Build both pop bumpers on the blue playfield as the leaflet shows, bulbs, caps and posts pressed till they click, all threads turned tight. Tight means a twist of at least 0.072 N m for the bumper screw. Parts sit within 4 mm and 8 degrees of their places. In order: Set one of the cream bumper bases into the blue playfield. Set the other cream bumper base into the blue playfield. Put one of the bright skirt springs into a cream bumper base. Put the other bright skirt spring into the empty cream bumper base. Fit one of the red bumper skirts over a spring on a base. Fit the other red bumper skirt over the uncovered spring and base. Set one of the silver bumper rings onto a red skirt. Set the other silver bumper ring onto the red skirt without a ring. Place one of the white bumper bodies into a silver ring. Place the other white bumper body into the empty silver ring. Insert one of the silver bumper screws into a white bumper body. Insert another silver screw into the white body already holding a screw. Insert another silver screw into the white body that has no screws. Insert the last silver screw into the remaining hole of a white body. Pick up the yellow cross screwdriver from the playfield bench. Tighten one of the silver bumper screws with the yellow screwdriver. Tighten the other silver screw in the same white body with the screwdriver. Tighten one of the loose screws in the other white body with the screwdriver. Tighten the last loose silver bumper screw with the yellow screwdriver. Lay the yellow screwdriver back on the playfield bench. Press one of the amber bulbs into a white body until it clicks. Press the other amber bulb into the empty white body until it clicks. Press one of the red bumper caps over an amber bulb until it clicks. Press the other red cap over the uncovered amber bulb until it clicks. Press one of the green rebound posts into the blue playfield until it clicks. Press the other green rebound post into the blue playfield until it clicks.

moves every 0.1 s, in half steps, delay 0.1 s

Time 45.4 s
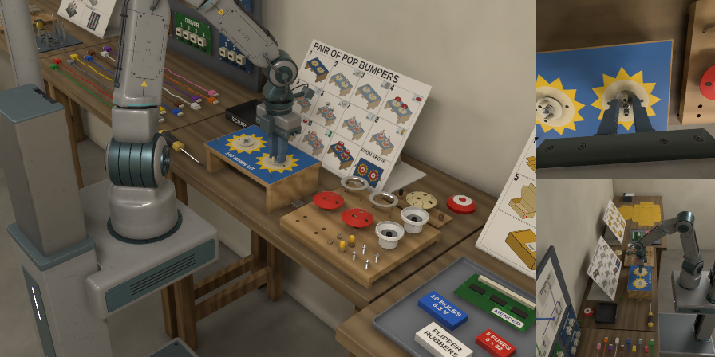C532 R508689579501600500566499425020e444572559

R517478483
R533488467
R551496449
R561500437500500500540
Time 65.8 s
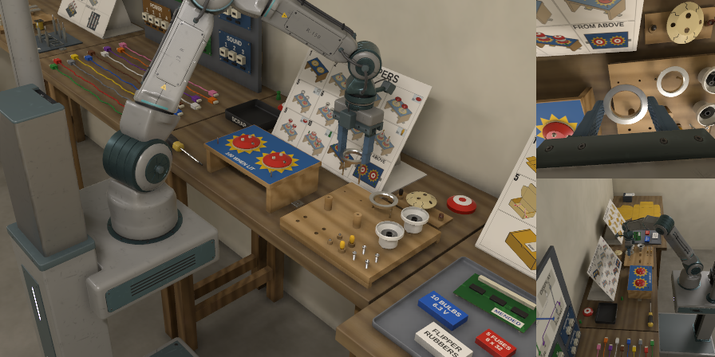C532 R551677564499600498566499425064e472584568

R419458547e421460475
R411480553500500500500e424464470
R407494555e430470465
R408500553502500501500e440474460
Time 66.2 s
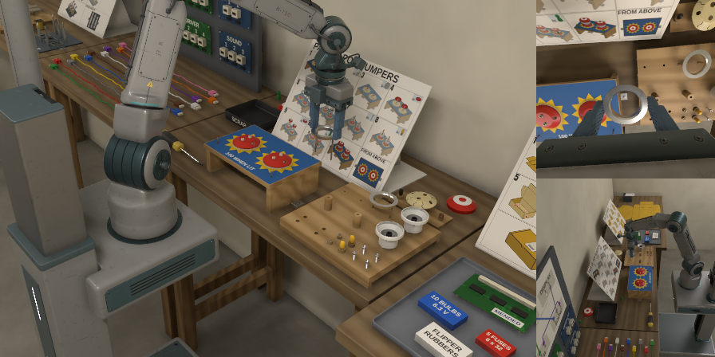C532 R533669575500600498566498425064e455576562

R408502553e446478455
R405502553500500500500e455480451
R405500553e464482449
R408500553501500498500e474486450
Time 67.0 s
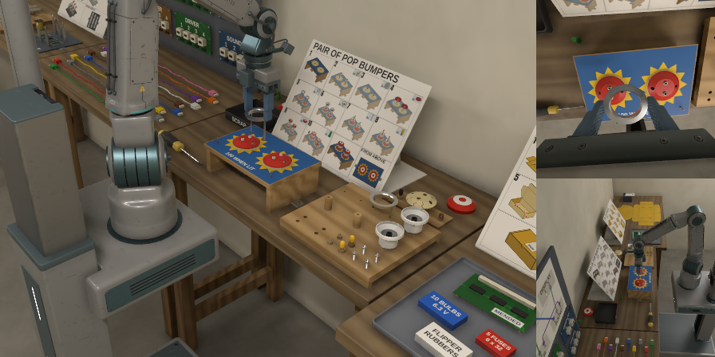C532 R494669598501600499566499425064e439568543

R474516515
R492512506
R499504502
hold
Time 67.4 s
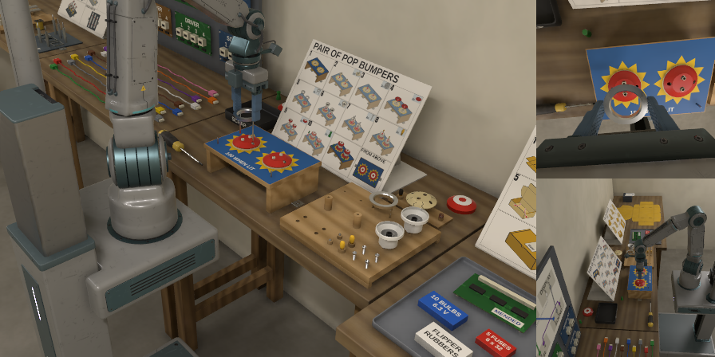C532 R488671602501600499566499425064e438568543

hold
hold
R499504502501500498500
R499508502
R499510502
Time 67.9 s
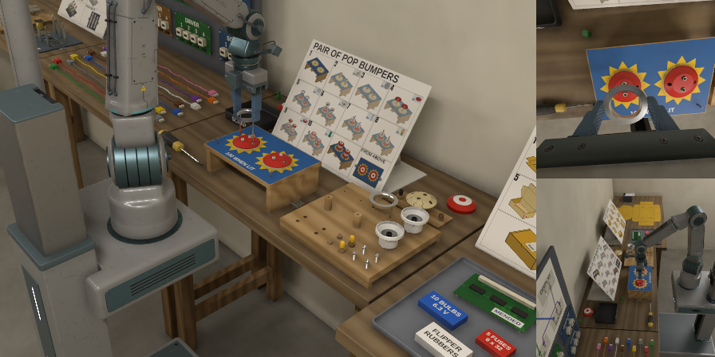C532 R488672602502600500566499425064e438568543

R502512501
R500512500
R501512498
R501510498
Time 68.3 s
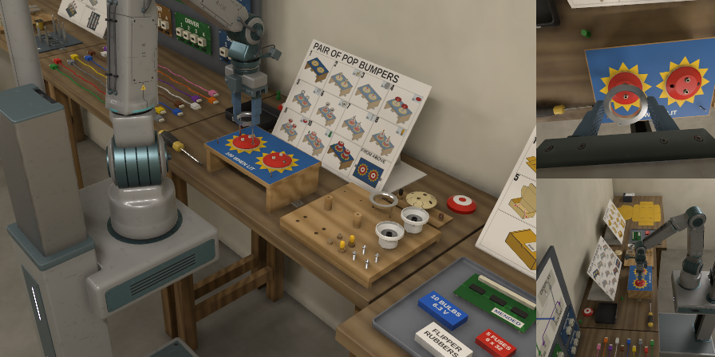C532 R488674602502600500566499424064e438569545

R500510500
R499510502
R500512500
R500512500
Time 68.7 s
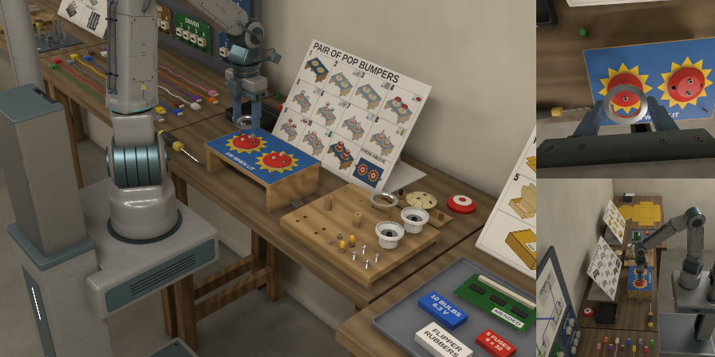C532 R488677602502600500566499424064e438569547

R500510500
R500510500
R500512500
R500512500
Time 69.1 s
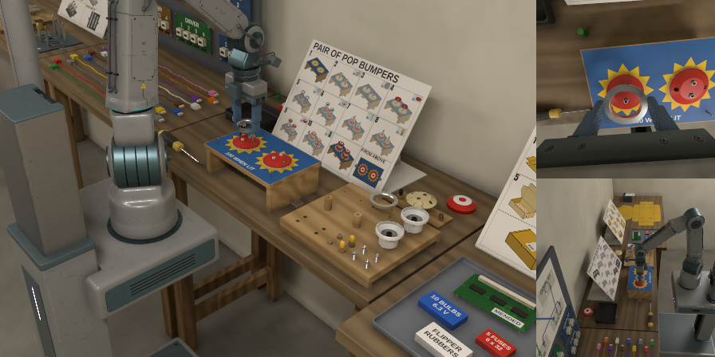C532 R488679602502600500566499424064e438569549

R500510500
R500510500
R500510500
R500510500
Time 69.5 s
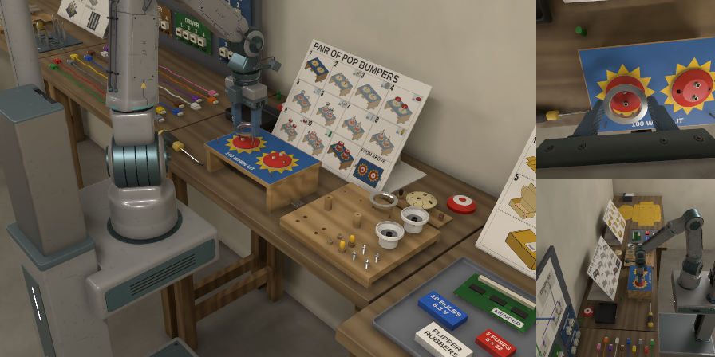C532 R488682602502600500566499425064e438570551

R501510498
R501508498
hold
R500500500
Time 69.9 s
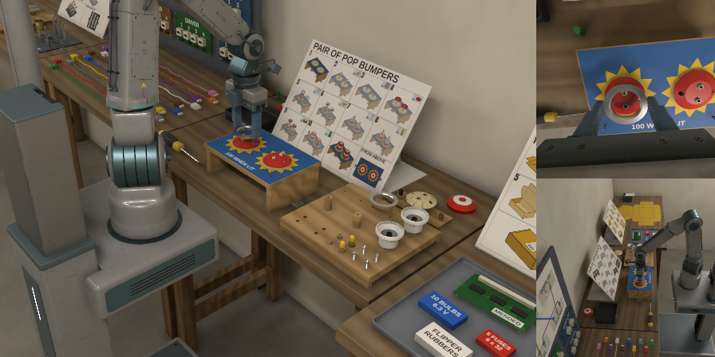C532 R488684602502600500566499425064e438570553

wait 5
R500500500500500500512
hold
hold
hold
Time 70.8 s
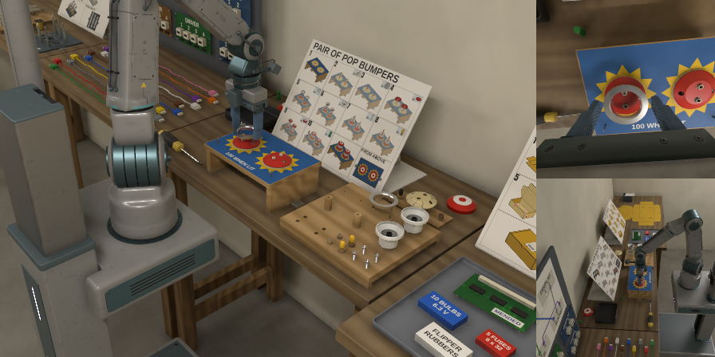C532 R488684602502600500566499425076e438570553

R500498500
R503486497
R509474492
R528478479
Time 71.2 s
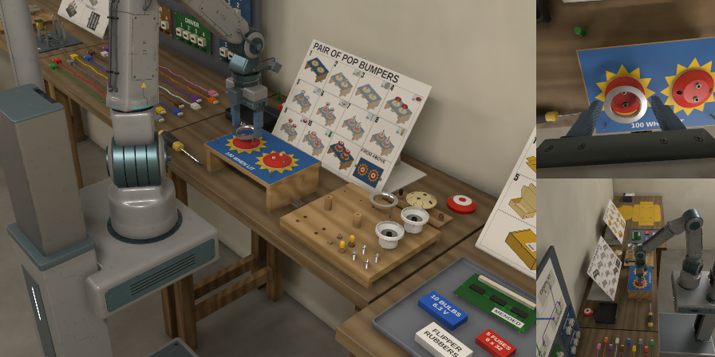C532 R489682601502600500566499425076e438570552

R552490466
R572498451
R583500442
R588500439
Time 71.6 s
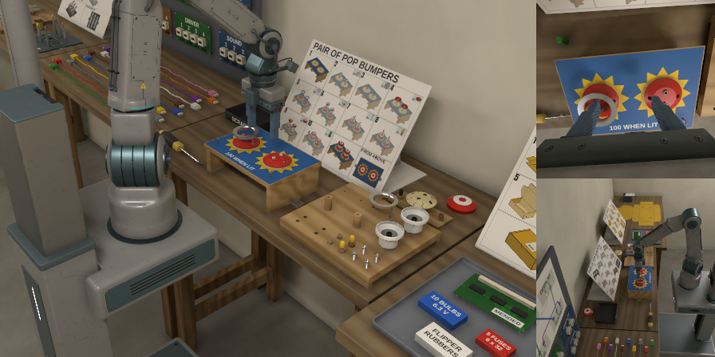C532 R501679593501600500566499425076e440570551

R591500438500500500500
R590500437
R588500439
R590500440e551522535
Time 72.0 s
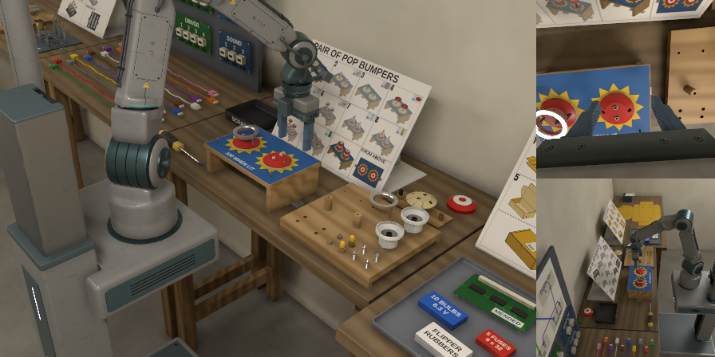C532 R521679579501600500566499425076e448572557

R591500438e557524532
R590500437e564526523
R590498437e568528515
R591498438e572532511
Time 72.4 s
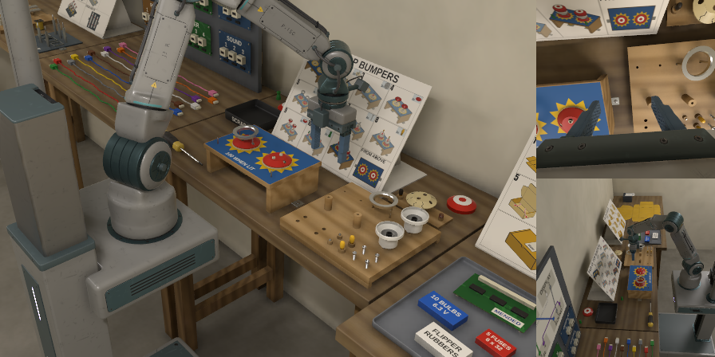C532 R540680565501600499566499425076e461577563

R588500439
R588506439
R586512442
R570536451
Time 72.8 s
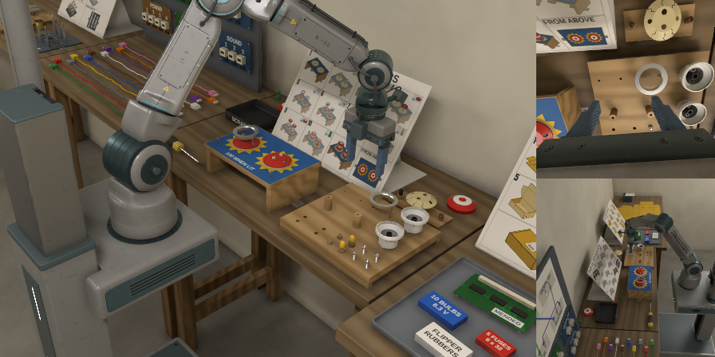C532 R560680551500600499566499425076e477585564

R550556466498500499500
R525558482
R510546495
R501524498
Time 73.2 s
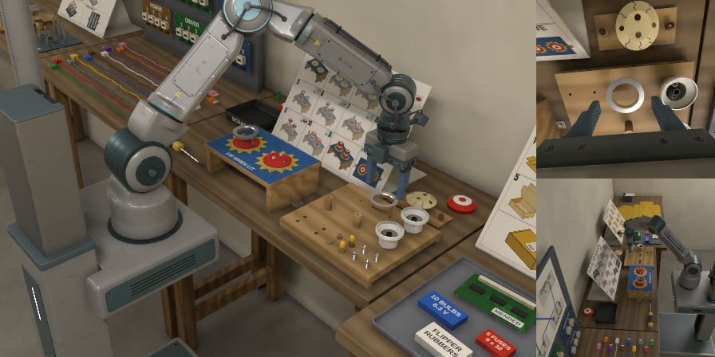C532 R569691545500600499566499425076e490593563

hold
hold
hold
R499510502499500502500e507510511
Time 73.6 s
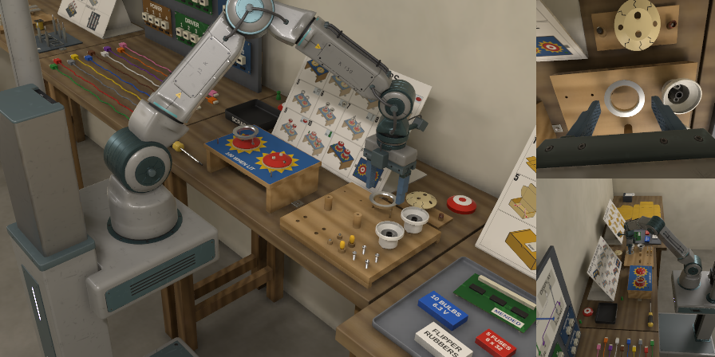C532 R569693545501600499566499425076e492595563

R500520503499500504500
R500522503
R500518500499500502500
R500510500
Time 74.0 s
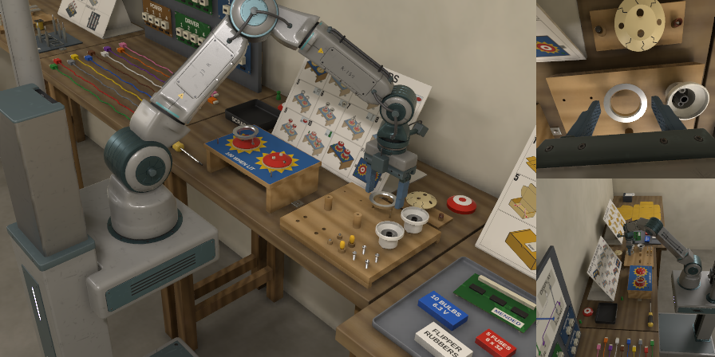C532 R569697545499600498566499425076e493597565

hold
R500500500
R498500499500500500484
hold
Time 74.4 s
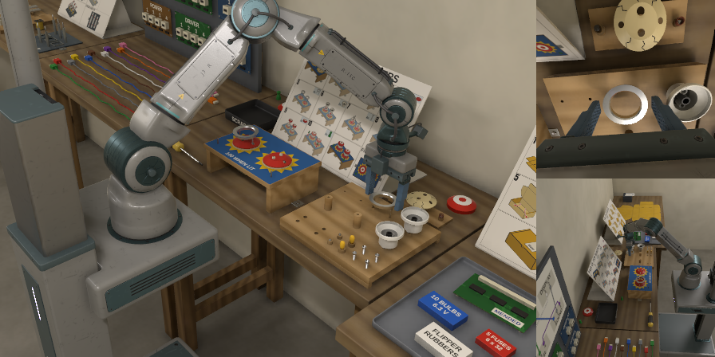C532 R569698545498600498566499425071e494598565

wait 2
R500498500
R500484500
R500466500
R499440502
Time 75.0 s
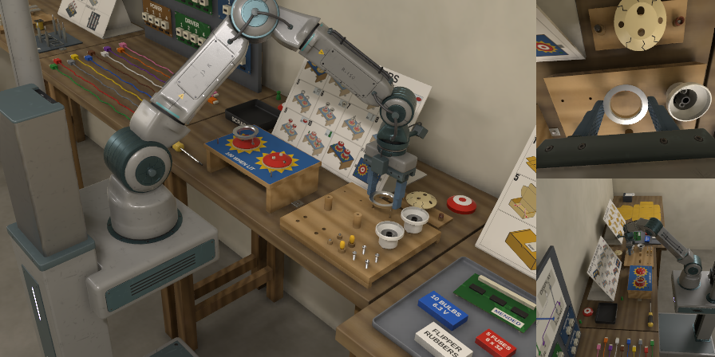C532 R569697545498600498566499425064e494597565

R495420503
R482408509
R466410516e444458495
R446426527e430456499
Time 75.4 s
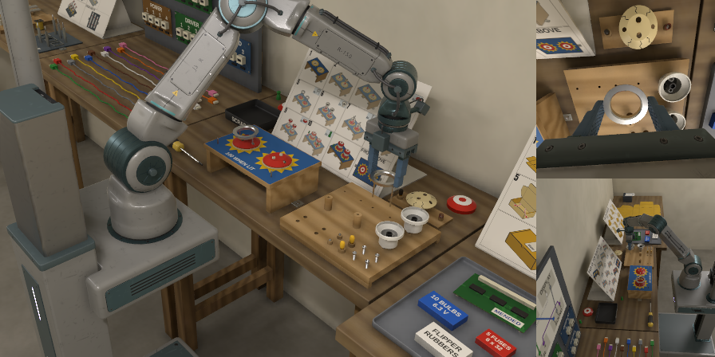C532 R568681546499600498566499425064e487590563

R428448539501500498500e420452495
R417472545
R410490547
R409498549502500501500
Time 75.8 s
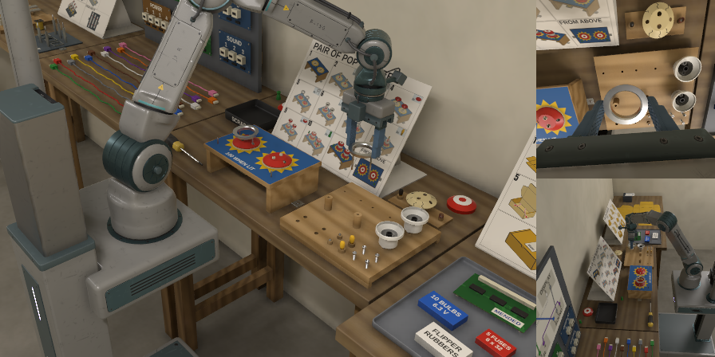C532 R556669553500600498566499425064e470580561

R409500549
R410500547
R410500547
R410500547
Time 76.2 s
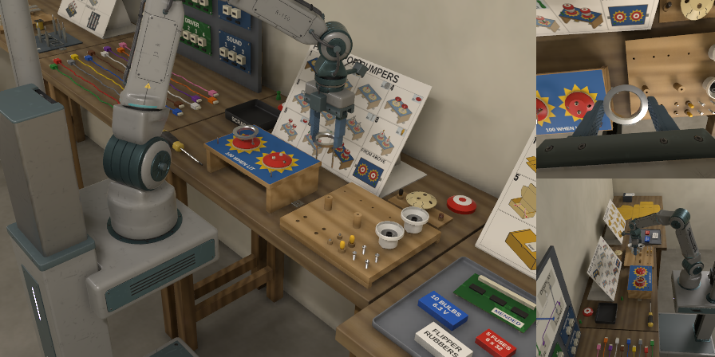C532 R533668565500600499566499425064e454573554

R410500547501500498500
R419500544
R432502537
R455510525
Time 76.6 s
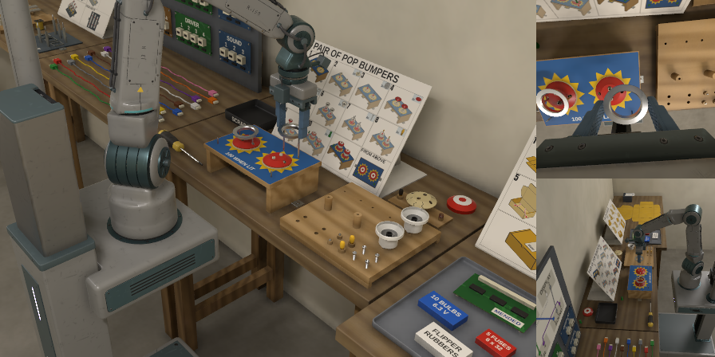C532 R514668575502600500566499425064e443568541

R477516512
R493512505
R499504502
hold
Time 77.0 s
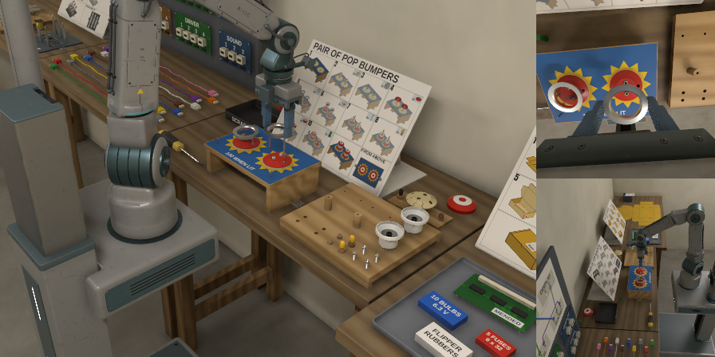C532 R508671579501600500566499425064e442568538

hold
R501502498
R501506498
R501508498
R503510500
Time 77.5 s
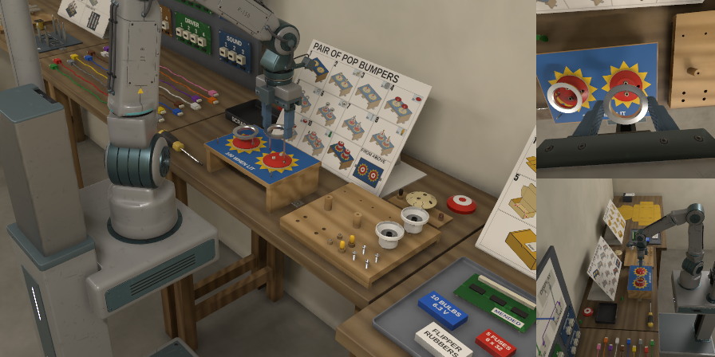C532 R508671579501600500566499425064e442568539

R503510500
R502510501
R500510500
R500512500
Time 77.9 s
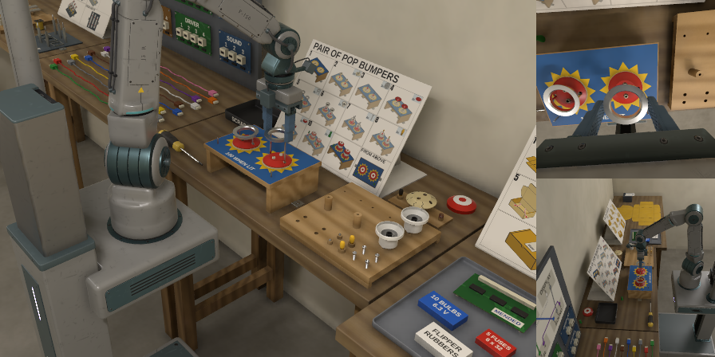C532 R508674579501600500566499425064e443568541

R500512500
R500512500
R500510500
R500510500
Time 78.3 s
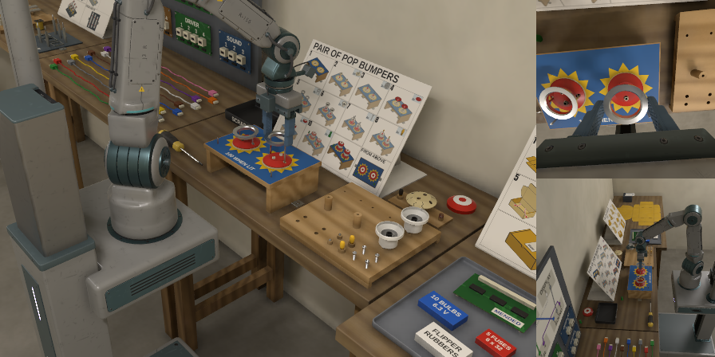C532 R508676579501600500566499425064e443569543

R500510500
R500512500
R500512500e498504514
R500510500e498504514
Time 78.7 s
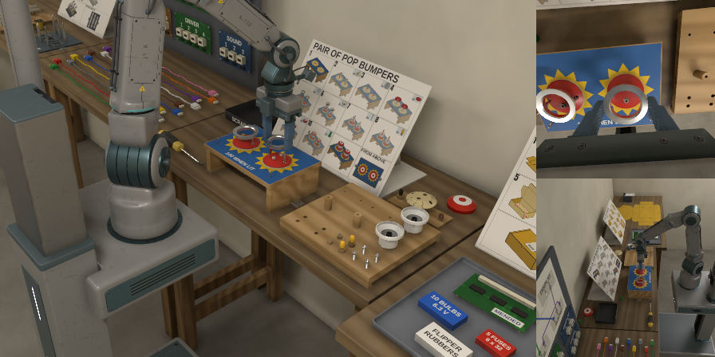C532 R508678579501600500566499425064e444569545

R500510500e501502511
R500510500e502502510
R500512500e502502510
R500512500e502502510
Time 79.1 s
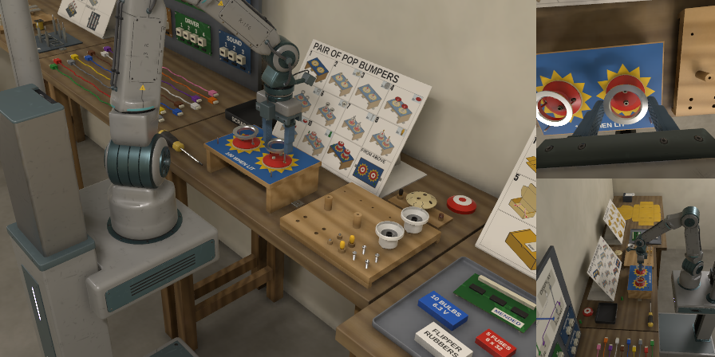C532 R508681579501600500566499425064e444570548

R500510500e502502510
R500510500
hold
hold
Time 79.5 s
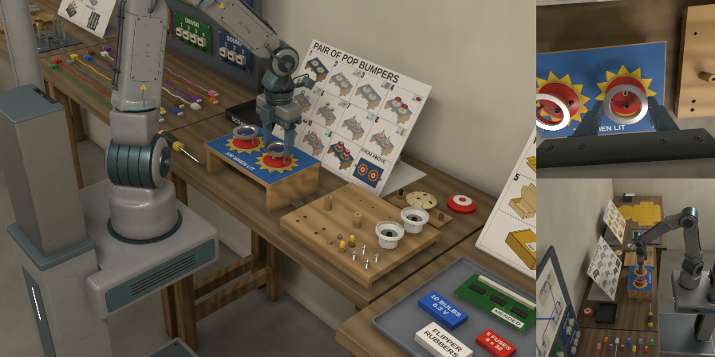C532 R508684579501600500566499425064e445570550

R500500500
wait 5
R500500500500500500512
hold
hold
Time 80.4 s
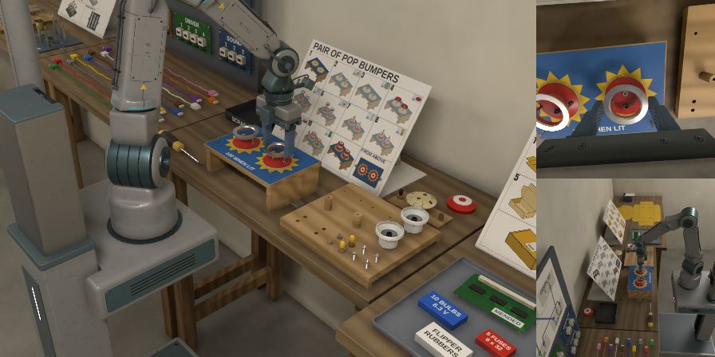C532 R508684579501600500566499425076e445570550

hold
R501494498
R503480497
R513474485
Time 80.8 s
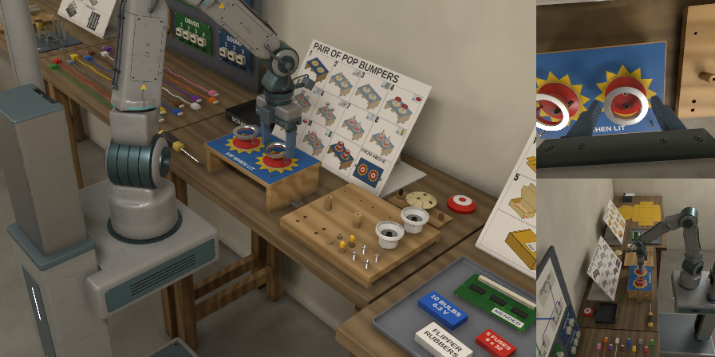C532 R508683579501600500566499425076e444570550

R531484466
R549496448
R565500432
R571500422500500500496
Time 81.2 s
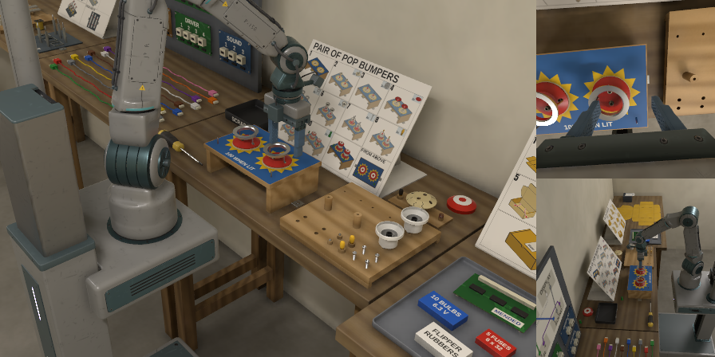C532 R515680572501600500566499425076e446570548

R575500420
R575500420
R574498418
R574498418
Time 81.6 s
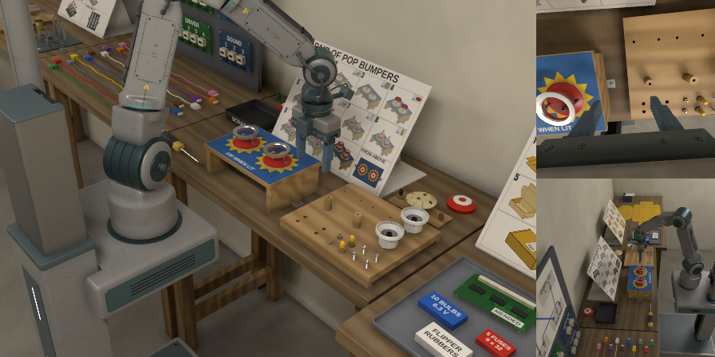C532 R531680555501600500566499425072e456573553

R574500421e568528515
R574500421
R574500421
R574500418
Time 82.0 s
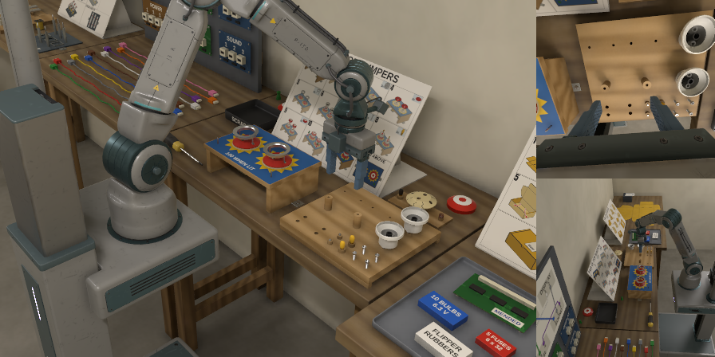C532 R547680537500600500566499425072e471579556

R574502418
R569512427498500499500
R556534440e567544486
R536550460
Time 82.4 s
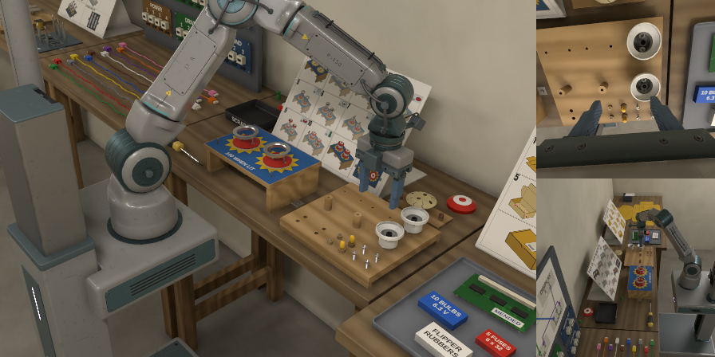C532 R563681519500600499566499425072e488587551

R518550481
R505536494
hold
R500504500
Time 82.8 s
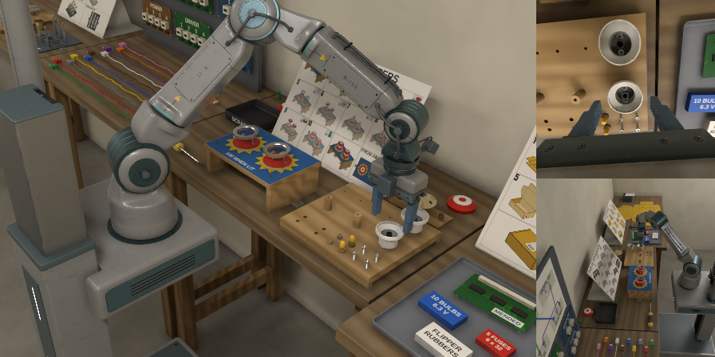C532 R568691514500600499566499425072e496593550

hold
hold
R500510503
R500520503
R500524500
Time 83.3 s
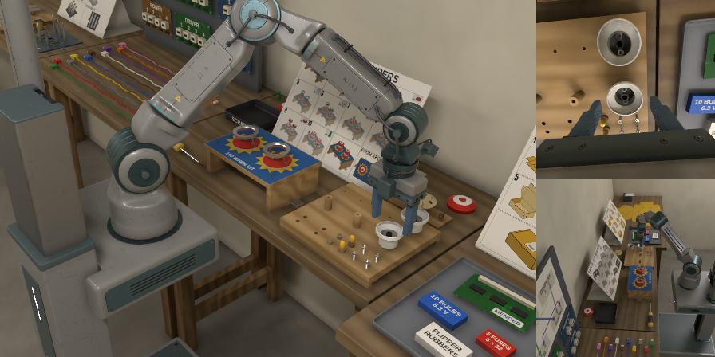C532 R568692514501600499566499425072e497594550

R498520499
R498512499
hold
hold
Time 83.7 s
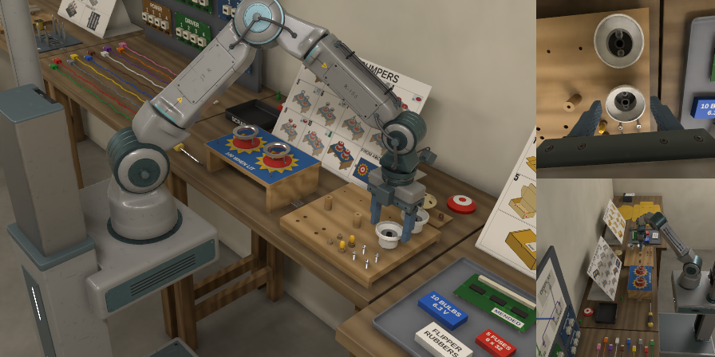C532 R568696514500600499566499425072e498595550

R499500502500500500483
hold
hold
hold
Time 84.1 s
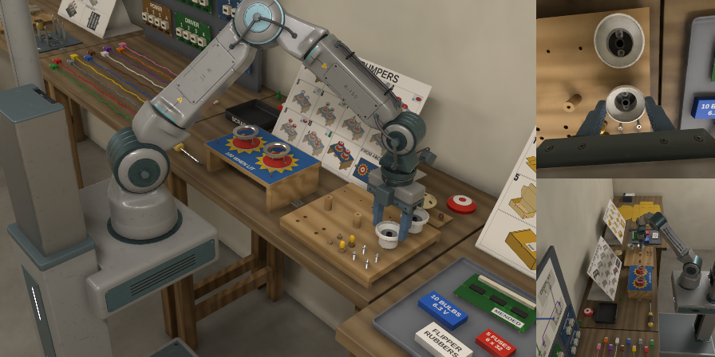C532 R568697514501600499566499425058e498595550

R502496501
R500482500
R500462500
R493434505
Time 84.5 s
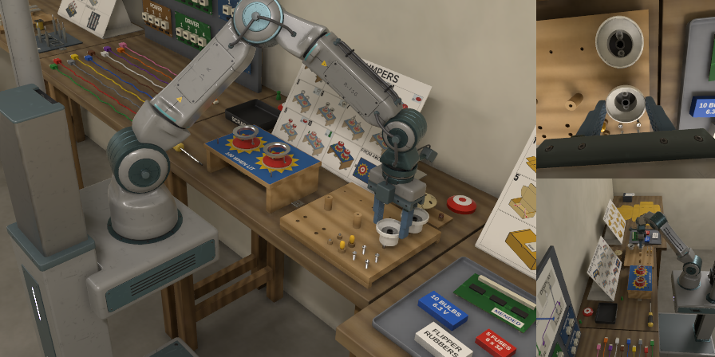C532 R568694514501600499566499425058e497595550

R486414514e458466506
R471410531e443460512
R457420548e430454512
R443442562e422454512
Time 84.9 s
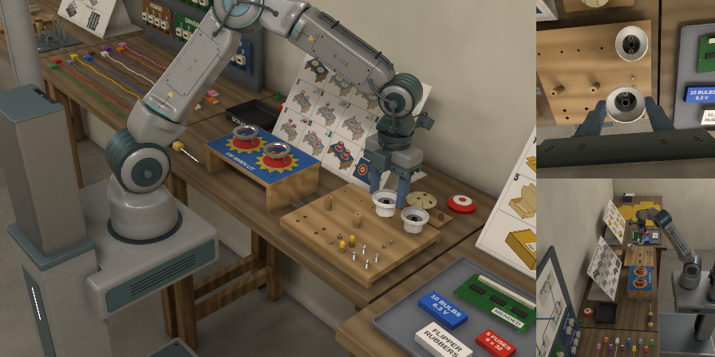C532 R565678518501600499566499425058e488587551

R431466573e417456511
R427486580502500501500e418462507
R425496580e422466500
R425500580
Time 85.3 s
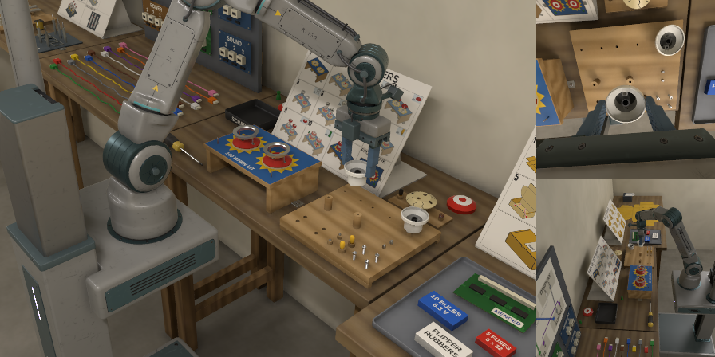C532 R549669535501600499566499425058e470578553

R426500582
R426500582
R427500580
R426500579
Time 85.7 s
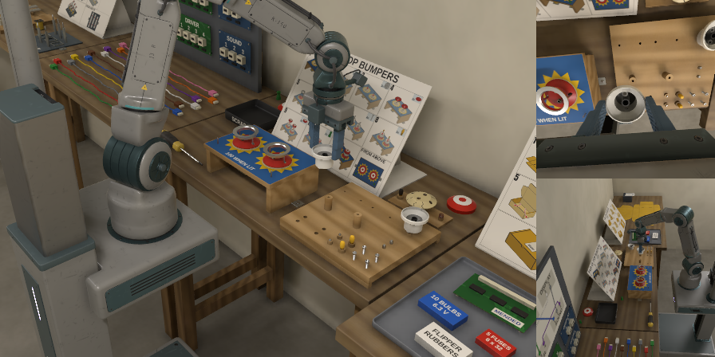C532 R532669553501600499566499425058e454571549

R426500582
R426500582
R427500580
R427500580
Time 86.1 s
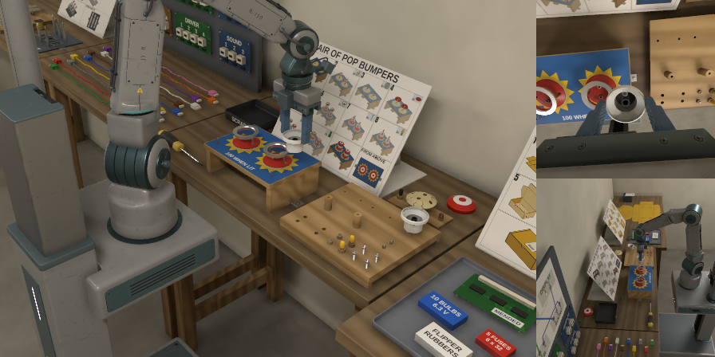C532 R516669571501600500566499425058e445568541

R426500582499500502500
R426500582
R427500580
R432498574
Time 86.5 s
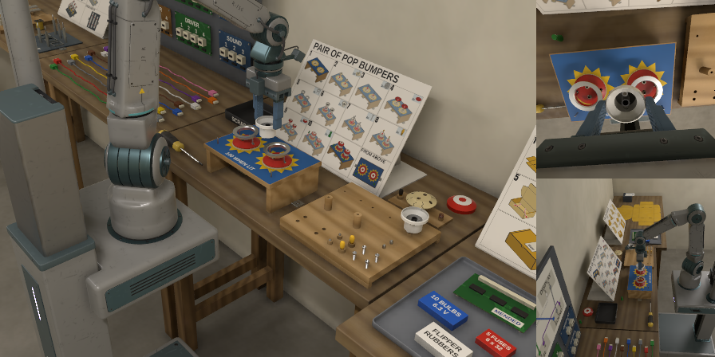C532 R500669589501600499566499425058e441568538

R440500565
R461510543
R481518523
R494512508
